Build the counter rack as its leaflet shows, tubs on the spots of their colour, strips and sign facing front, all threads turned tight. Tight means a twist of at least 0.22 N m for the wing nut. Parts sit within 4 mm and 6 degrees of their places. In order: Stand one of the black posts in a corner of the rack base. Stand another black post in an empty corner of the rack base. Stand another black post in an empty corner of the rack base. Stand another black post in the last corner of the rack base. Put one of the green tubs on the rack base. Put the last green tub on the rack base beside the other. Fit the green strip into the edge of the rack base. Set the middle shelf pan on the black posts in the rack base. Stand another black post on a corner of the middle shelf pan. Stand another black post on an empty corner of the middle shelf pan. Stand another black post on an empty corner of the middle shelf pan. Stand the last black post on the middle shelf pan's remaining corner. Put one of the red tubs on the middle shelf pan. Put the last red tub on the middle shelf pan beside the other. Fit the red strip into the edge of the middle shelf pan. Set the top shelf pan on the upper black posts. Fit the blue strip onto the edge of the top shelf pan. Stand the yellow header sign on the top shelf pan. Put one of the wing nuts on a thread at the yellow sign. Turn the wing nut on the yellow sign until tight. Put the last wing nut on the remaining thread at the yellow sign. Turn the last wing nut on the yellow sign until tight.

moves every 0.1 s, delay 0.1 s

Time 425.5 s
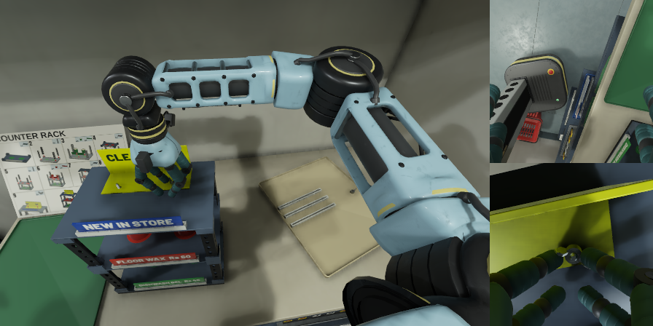C544 R461592328500600500599500489013t517486631i519515631m481513631r481487631e538538330 L379613235508600504462500593112t519566631i519434631m481434631r481566631e395560159 E468544

R507502499499471501500t501498500i500501500m500503501r500497500
R508499500499466501500r500497500
R507492500500470500500t501498500i500501500
R505487500500477500500i500501500m500501500
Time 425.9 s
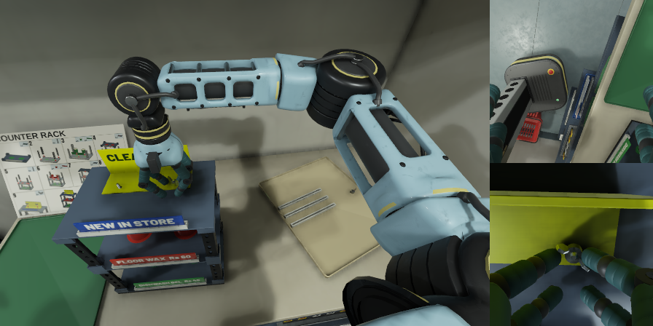C544 R462592328500600499599501517016t518484631i519516631m481516631r481484631e539539330 L380613235508600503462500593112t519566631i519434631m481434631r481566631e395560159 E468544

R504488499500486500500
hold
hold
hold
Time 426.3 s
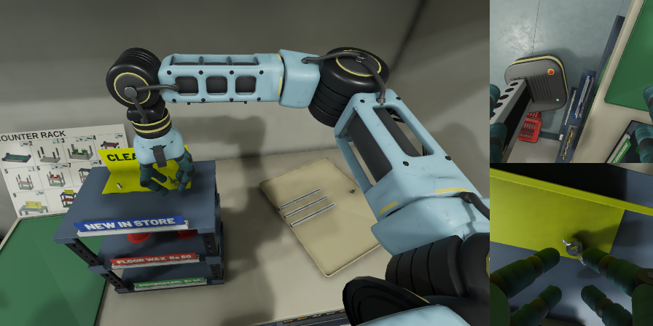C544 R463589328500600499595500532018t519483631i519517631m481516631r481483631e540539330 L380613235508600504462500593112t519566631i519434631m481434631r481566631e395560159 E468544

hold
R502492500m500501500
R503483501
R511471504501503501500
R523464508502506501500
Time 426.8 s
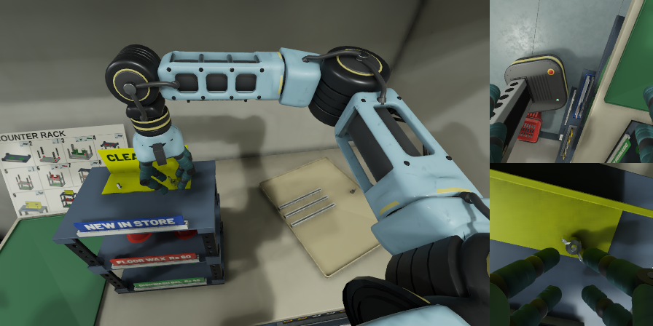C544 R463587328500600499595500532018t519483631i519517631m481517631r481483631e540538330 L380613235508600503462500593112t519566631i519434631m481434631r481566631e395560159 E468544

R543472516504512501500
R561485524506516501500
R574501530507520501500e570502496
R580511533508522500500
